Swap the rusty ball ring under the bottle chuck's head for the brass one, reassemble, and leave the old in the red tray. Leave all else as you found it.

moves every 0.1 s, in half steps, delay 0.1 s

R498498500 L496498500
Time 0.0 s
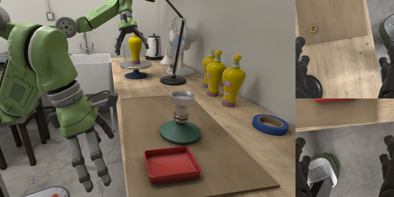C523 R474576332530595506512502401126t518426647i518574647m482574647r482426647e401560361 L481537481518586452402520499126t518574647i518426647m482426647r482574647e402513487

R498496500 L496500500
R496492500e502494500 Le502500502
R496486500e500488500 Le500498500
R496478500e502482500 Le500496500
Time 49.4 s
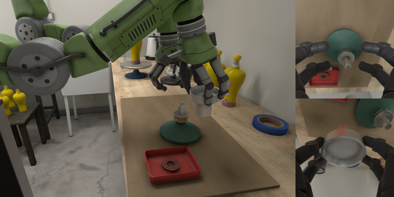C523 R534547364530595512463501593059t518461646i518536646m482537646r482460646e450524337 L518558404513599501596487526047t519532631i518469630m482469631r482532631e438522417

R466502594502488498500i504477495m504475494r504525495 L451486604502500484500
R470504582502490498500i504477495m504475494r504525495 L450488600504500483500
R477506565502492500500i504477495m504475494r504525495e494498521 L453488591504500485500e461516516
R485506544502494500500i504477495m504475494r504525495 L458488581503500488500
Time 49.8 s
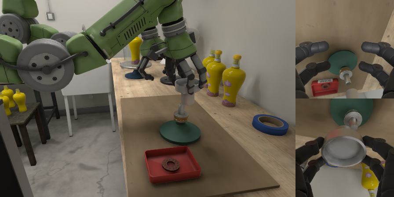C523 R529548380530594514457501590059t518461646i518536646m482537646r482460646e448525341 L510556423524597502594476525047t519532631i518469630m482469631r482532631e426526423

R490502521i504477495m504475494r504525495 L467492564503500488500
Ri504477495m504475494r504525495 L476494543503500492500
Ri504477495m504475494r504525495 L488496519
Ri504477495m504475494r504525495 L495498507
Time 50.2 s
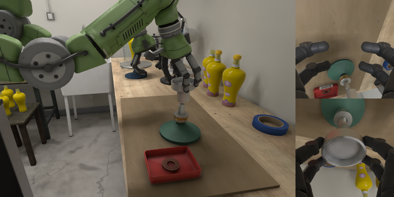C523 R527549385530594515455500589059t518461646i518536646m482537646r482460646e448525343 L504554435531595503592469525047t519532631i518469630m482469631r482532631e417530426

Ri504477495m504475494r504525495
Ri504477495m504475494r504525495
Ri504477495m504475494r504525495
Ri504477495m504475494r504525495
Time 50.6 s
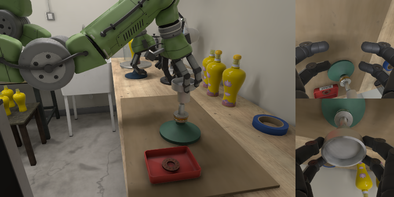C523 R528549384530594515455500589059t518461646i518536646m482537646r482460646e448525343 L504554436531595503592469525047t519532631i518469630m482469631r482532631e417530426

Ri504477495m504475494r504525495 L498500498
Ri504477495m504475494r504525495 L498500496
R498496496i504477495m504475494r504525495
Ri504477495m504475494r504525495 L498498498
Ri504477495m504475494r504525495
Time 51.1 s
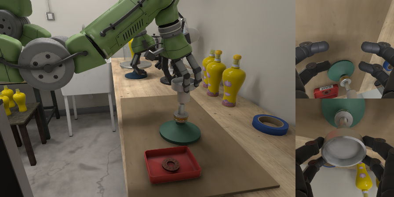C523 R527549384530594515455500589059t518461646i518536646m482537646r482460646e448525343 L504554435531595503592469525047t519532631i518469630m482469631r482532631e417530426

Ri504477495m504475494r504525495
R498498500498500502500i504477495m504475494r504525495
R498500500495500509500i504477495m504475494r504525495
R498506500493500511500i504477495m504475494r504525495
R498514498495500511500i504477495m504475494r504525495
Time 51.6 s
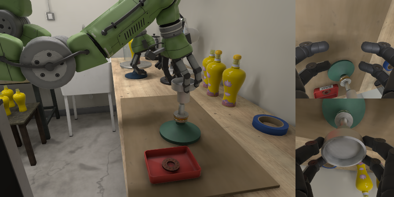C523 R527550384526596513455500589059t518461646i518536646m482537646r482460646e450523344 L504554435531595503592469525047t519532631i518469630m482469631r482532631e417530426

R498524498i504477495m504475494r504525495
R498532498498500502500i504477495m504475494r504525495
R496536498i504477495m504475494r504525495
R496534498t499516497i503478495m503476494r503524495
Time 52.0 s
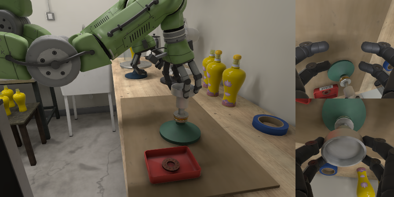C523 R527555384522597511455500589059t518461646i518536646m482537646r482460646e450524344 L504554435531595503592469525047t519532631i518469630m482469631r482532631e417530426

R498526498t499508499i502489498m502488498r502512498
R498512500t500499500i500500501m500500501r500500501
R498502498i500501500m500501500r500499500
Rt500499500i500501500m500501500r500499500
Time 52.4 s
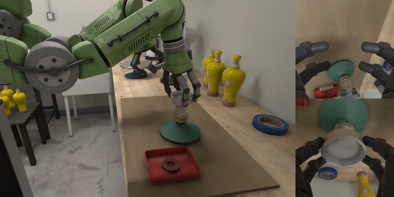C523 R527560384522597511455500589063t518459646i518537647m482538647r482458647e449527344 L504554435531595503592469525047t519532631i518469630m482469631r482532631e417530426

Rt500498500i500502500m500502500r500499500
Rt500497500i500503500m500503500r500497500
Rt500491500i500512500m500511500r500491500
Ri500512500r500491500
Rt500495500i500509500r500495500
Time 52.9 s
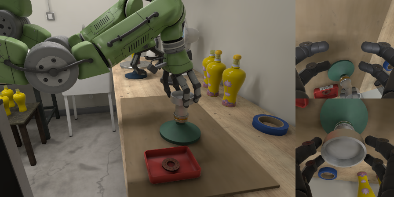C523 R527561384522597511455500589080t518451646i518547647m482547647r482451647e449527344 L504554435531595503592469525047t519532631i518469630m482469631r482532631e417530426

Ri500503500
Rm500501500
R496488498
R492474497
R485456492
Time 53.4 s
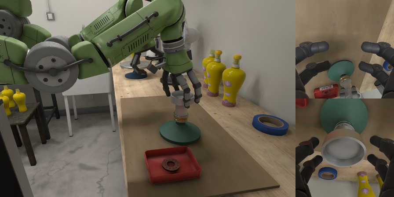C523 R527560384522597511455500589084t518450646i518550647m482550647r482450647e449527344 L504554435531595503592469525047t519532631i518469630m482469631r482532631e417530426

R474440487
R451442475
R424460462
R409476453
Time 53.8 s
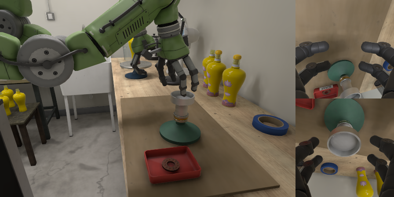C523 R522549381523597511455500589084t518450646i518550647m482550647r482450647e446523342 L504554435531595503592470525047t519532631i518469630m482469631r482532631e417530426

R407484454
R421490460e443514470
R443496470e476514486 Le494484499
R466498483
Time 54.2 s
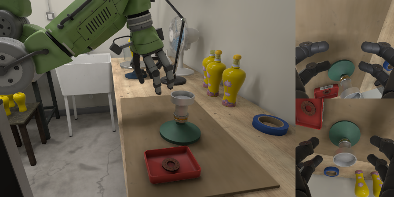C523 R503545372523597511455500589084t518450646i518550647m482550647r482450647e431525334 L504554435531595503592469525047t519532631i518469630m482469631r482532631e417531426

hold
hold
Re494490497
hold
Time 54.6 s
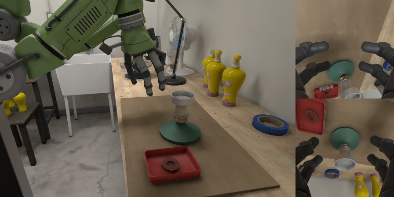C523 R500545370523597511455500589084t518450646i518550647m482550647r482450647e429526333 L504554435531595503592469525047t519532631i518469630m482469631r482532631e416528425

hold
hold
R498500498
hold
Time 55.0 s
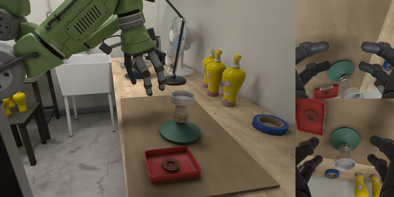C523 R499545370522597511455500589084t518450646i518550647m482550647r482450647e428526333 L504554435531595503592469525047t519532631i518469630m482469631r482532631e416528425

hold
hold
hold
hold
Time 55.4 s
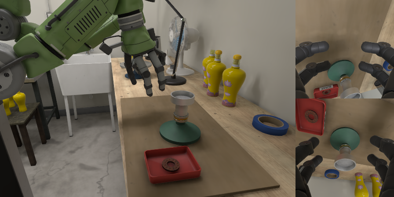C523 R499545370522597511455500589084t518450646i518550647m482550647r482450647e428526333 L504554435531595503592469525047t519532631i518469630m482469631r482532631e416528425

hold
hold
hold
hold
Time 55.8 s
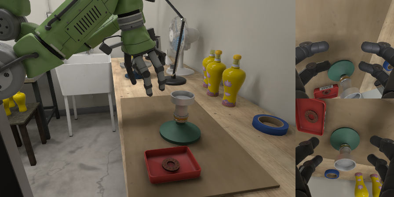C523 R499545370522597511455500589084t518450646i518550647m482550647r482450647e428526333 L504554435531595503592469525047t519532631i518469630m482469631r482532631e416528425

done
